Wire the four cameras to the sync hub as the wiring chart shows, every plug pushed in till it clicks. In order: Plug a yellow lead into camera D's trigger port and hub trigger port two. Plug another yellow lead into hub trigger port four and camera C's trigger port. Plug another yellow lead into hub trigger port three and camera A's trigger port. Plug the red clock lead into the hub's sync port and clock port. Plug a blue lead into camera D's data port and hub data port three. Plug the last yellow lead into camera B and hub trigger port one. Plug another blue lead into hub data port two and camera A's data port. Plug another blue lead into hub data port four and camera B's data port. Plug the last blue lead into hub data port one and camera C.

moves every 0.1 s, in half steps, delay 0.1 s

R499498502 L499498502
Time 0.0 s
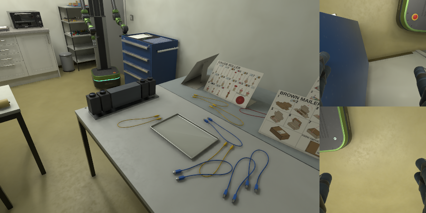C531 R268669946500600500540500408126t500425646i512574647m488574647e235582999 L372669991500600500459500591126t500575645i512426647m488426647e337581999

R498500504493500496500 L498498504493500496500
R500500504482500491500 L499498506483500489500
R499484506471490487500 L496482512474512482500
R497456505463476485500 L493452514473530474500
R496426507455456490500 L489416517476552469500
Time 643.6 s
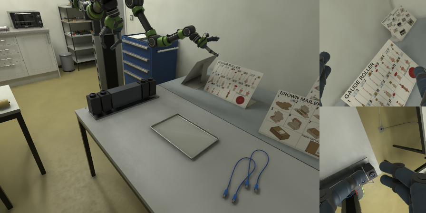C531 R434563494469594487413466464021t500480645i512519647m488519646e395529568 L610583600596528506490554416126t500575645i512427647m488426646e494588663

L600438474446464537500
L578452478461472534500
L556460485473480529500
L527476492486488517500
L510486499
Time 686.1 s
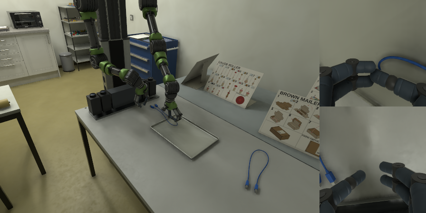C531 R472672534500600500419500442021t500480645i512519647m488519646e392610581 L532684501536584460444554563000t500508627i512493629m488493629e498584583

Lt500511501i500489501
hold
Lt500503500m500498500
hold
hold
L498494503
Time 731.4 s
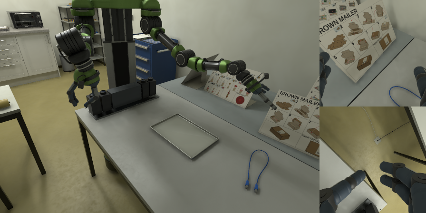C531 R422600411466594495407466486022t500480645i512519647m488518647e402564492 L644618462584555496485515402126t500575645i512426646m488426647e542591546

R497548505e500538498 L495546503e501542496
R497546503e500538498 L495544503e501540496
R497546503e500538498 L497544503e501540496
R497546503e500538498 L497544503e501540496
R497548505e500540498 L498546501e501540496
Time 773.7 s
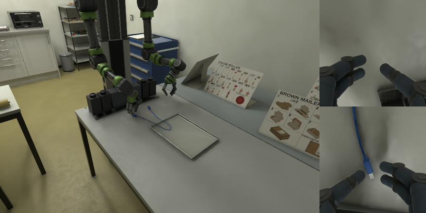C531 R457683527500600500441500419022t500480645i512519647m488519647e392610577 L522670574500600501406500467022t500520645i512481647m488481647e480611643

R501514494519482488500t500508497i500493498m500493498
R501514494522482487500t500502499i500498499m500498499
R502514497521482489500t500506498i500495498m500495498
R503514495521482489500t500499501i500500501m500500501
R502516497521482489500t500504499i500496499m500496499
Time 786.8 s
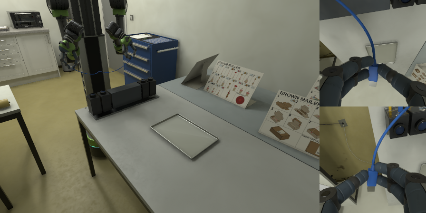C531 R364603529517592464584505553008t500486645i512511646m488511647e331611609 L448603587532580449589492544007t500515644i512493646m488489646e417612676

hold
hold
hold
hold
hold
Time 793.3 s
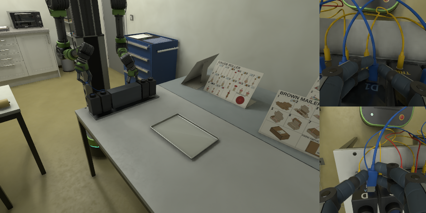C531 R368646566510599506573489568008t500486645i512511647m488511647e312610627 L446669604489599490580515559007t500515644i512493646m488489646e415611682

R565552517498488499500 L499498502t500502501i500491500m500495500
R582566518498486499500 L496488502t500504501i500489500m500493500
R584574515498488499500t500513495i500490496m500489496 L491474503t500505501i500489501m500494501
R572572507t500515494i500489495m500488495 L486454514498502499500t500504501i500494501
R557566497501496498500t500516492i500488494m500486494 L481440528497504498500t500501500i500498500m500499500
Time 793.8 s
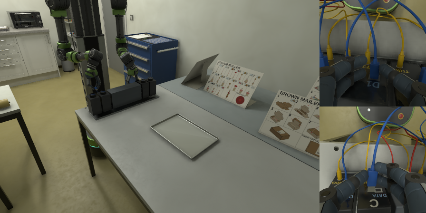C531 R384659569509599506567490574008t500486645i512511647m488511647e315611622 L446667604489599490580515558020t500519645i512482646m488482646e415611682

R537554491 L486430543493506496500
R522542488t500516493 L496426553490504493500i500501500
R511524491 L521434548488496492500
R505510496498500499500 L540446537488488489500
Rt500511496i500491497m500490496 L552460523488486489500
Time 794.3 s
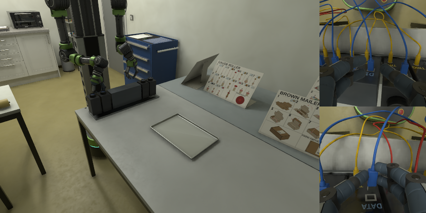C531 R391669567509599507566489574007t500486644i512511646m488511647e321611618 L446652613493598484581515557021t500520645i512482646m488482646e412610693

L548470515488490489500
L532482509
L514492504496498495500
hold
hold
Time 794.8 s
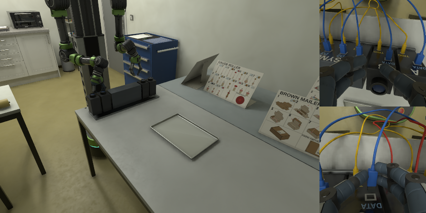C531 R391669567509599506566489575008t500486645i512511646m488511647e322611618 L454647615499597477578515560021t500520645i512482646m488482646e409610696

hold
hold
hold
hold
R504498493501498498500
R508498488
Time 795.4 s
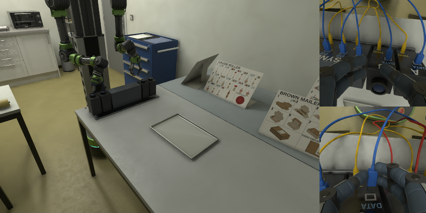C531 R391669567509599506566489575008t500486645i512511647m488511647e322611618 L454647615500597477578514560021t500520645i512482646m488482646e410610696

R510498485499496497500
R508498488
R506498492
R504498493
R503498495
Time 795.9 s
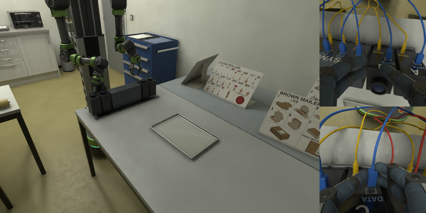C531 R393669564510599507564488576008t500486645i512511647m488511647e323612617 L454647615500597477578514560021t500520645i512482646m488482646e410610696

R503498495
R503498495t500512495m500489496 L499498502
Rt500514494i500489495m500488495
Rt500516493i500488495m500487494
R501498498m500486494
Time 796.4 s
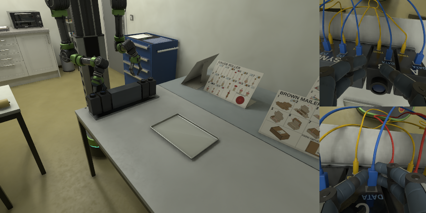C531 R393669564510599507564488576008t500486645i512511646m488511647e324612617 L454647615500597477578514560021t500520645i512482646m488482646e410610696

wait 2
R503498495
R507498493
R509498489
R509498489
R511498488
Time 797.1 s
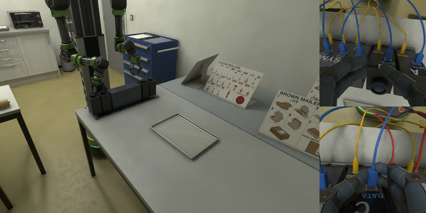C531 R394669563510599507564488576008t500486645i512511646m488511647e325612616 L454647615500597477578514560021t500520645i512482646m488482646e410610696

R512498486
R512498486
hold
hold
hold
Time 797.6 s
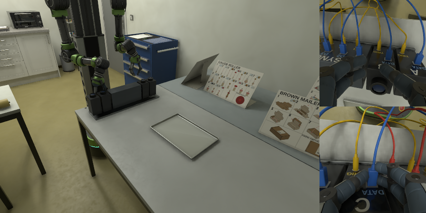C531 R395669562510599507564488576008t500487645i512511646m488511647e327611615 L454647616500597477578514560021t500520645i512482646m488482646e410610696

hold
R502498497500500500500 L504494508
R499498502t500511495i500492496m500491496 L511488517502500501500
Rt500501499i500500499m500500499 L525478534503500502500
R498496503500500500500t500495501i500506500m500506500 L544468549505500503500t500505500i500495500m500495500
R492484504t500494501i500507501m500507500 L561456567505500503500t500513500i500487500m500487500
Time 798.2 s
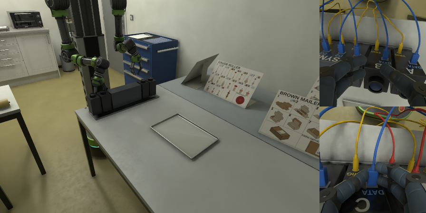C531 R395669562510599507564488576009t500486645i512512646m488512647e327612615 L456645618499598478578515560021t500520645i512482646m488482646e408609696

R486466510t500494501i500507501m500506500 L572450579507500504500t500518500i500481500m500481500
R474444524t500497500i500504500m500503500 L574448583508500503500
R464426536t500499500i500501500 L571448581508500503500
R441414528t500501500 L564452574506500502500
R423408507499500497500t500496500i500504500m500504500 L558458565506500502500
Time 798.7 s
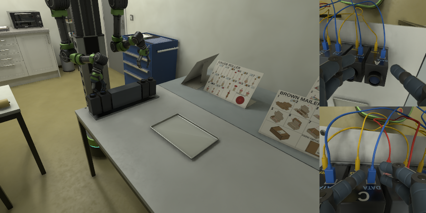C531 R391661565510599507564488576022t500480645i512519647m488519647e323611618 L471635634495598482578515561056t500537645i512464646m488464646e404610691

R413414483501500496500t500487500i500513500m500513500 L548464554506500502500t500501500
R417426469499500494500t500481500i500518500m500519500 L538472544
R430442465t500485500i500515500m500515500 L523482527504500501500
R443454469499500497500
R465472481 L502496504
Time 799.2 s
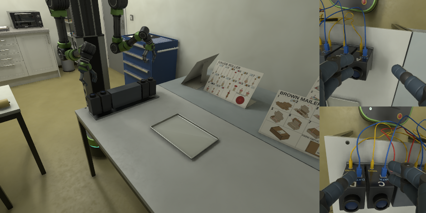C531 R375643562513599507563486576053t500464646i512534647m488534647e315611625 L481628646494599485578514561059t500538645i512463646m488463646e406611684

R482486491498500499500
hold
hold
hold
hold
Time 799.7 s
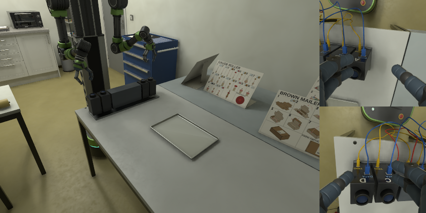C531 R370640559514599506563486576059t500461646i512537647m488537647e315611626 L481627646494599486578514562059t500539645i512463646m488463646e407611684

hold
hold
hold
hold
hold
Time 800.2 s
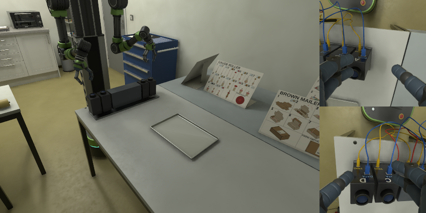C531 R370640559514599506563486576059t500461646i512537647m488537647e315611626 L481627646494599486578514562059t500539645i512463646m488463646e407611684

hold
hold
hold
hold
hold
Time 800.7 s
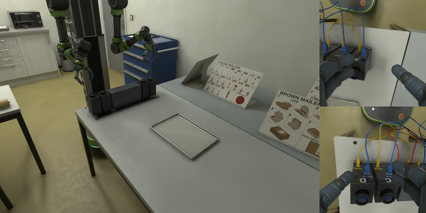C531 R370640559514599506563486576059t500461646i512537647m488537647e315611626 L481627646494599486578514562059t500539645i512463646m488463646e407611684

done
